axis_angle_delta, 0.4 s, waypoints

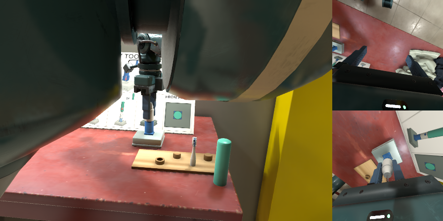R 575 -165 95, -1 0 -100, 91 -41 -1, 27. L 398 196 294, 0 0 -100, 0 100 0, 110. Base. Camera -99 -166 301, 96 -7 -28, -6 -100 3

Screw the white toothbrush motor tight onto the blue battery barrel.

right position: 0.0 0.0 -0.5; rotation: 0.00 0.00 -1.00 45.0; gripper: 0.0
left position: 0.1 0.0 0.0; rotation: 0.07 1.00 -0.02 0.1
base: 0.0 0.0 0.0
